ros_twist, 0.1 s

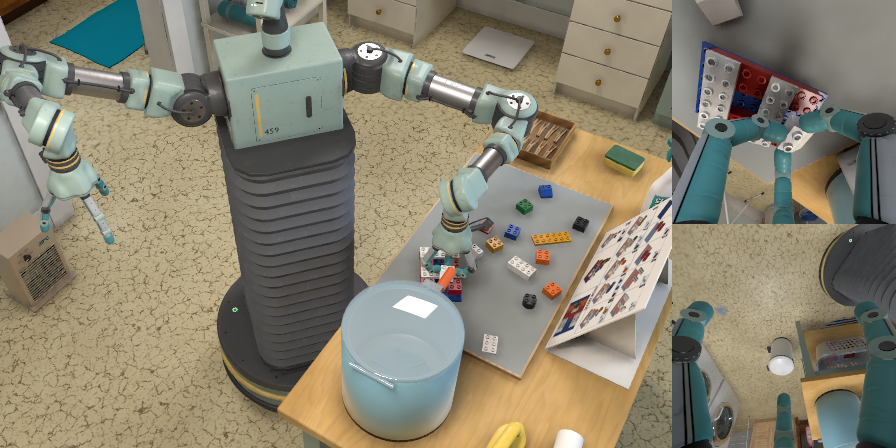R 321 -477 339, 0 0 -100, 0 100 0, 142, tips 0 -82 147, 71 41 147, -71 41 147. L 460 286 74, 3 -1 -100, 82 57 1, 21, tips 0 25 132, 4 -3 131, -21 -14 132. Base. Camera 1474 -262 1426, -66 18 -73, 28 96 -1

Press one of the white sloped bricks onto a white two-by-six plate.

right_twist: {linear: {x: 0.000, y: 0.003, z: 0.001}, angular: {x: 0.00, y: 0.00, z: 0.00}}
right_gripper: {position: 0.142}
right_thumb: {thumb_x: 0.000, thumb_y: 0.000, thumb_z: 0.000}
right_index: {index_x: 0.000, index_y: 0.000, index_z: 0.000}
right_middle: {middle_x: 0.000, middle_y: 0.000, middle_z: 0.000}
left_twist: {linear: {x: 0.016, y: 0.025, z: -0.024}, angular: {x: 0.00, y: -0.02, z: 0.19}}
left_gripper: {position: 0.006}
left_thumb: {thumb_x: 0.000, thumb_y: 0.000, thumb_z: 0.000}
left_index: {index_x: 0.000, index_y: 0.000, index_z: 0.000}
left_middle: {middle_x: 0.000, middle_y: 0.000, middle_z: 0.000}
cmd_vel: {linear: {x: 0.000, y: 0.000}, angular: {z: 0.00}}
